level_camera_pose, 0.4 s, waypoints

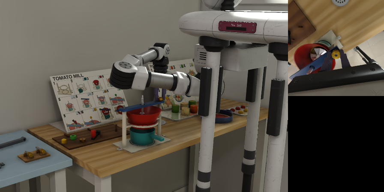R 80 421 1677, 0 100 0, 94 0 33, 25. Base. Camera 622, 0 24 97, 100 -1 0
R520605669500600500594500533025 B500500500

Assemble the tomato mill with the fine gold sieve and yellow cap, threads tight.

R520605669500600500599500489040
